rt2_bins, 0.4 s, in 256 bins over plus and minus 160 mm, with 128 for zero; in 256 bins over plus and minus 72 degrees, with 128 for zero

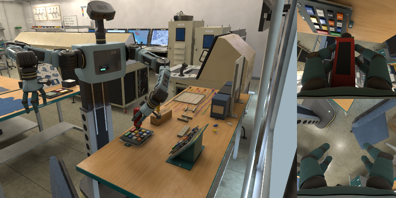R 200 -471 346, 1 1 -100, 76 -65 0, 78, tips 19 -47 131, 19 47 131, -19 47 131, -19 -47 131. L 392 -15 180, -58 -24 -78, 41 -91 -3, 35, tips 19 23 128, 19 -28 131, -19 -26 130, -19 23 130. Base. Camera 1206 -708 703, -68 65 -35, 70 72 -1

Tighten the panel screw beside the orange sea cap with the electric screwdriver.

0 128 128 128 128 128 128 77 128 128 128 128 128 128 128 128 128 128 128 128 128 128 125 128 128 128 210 128 128 128 128 128 128 128 128 128 128 128 128 128 128 128
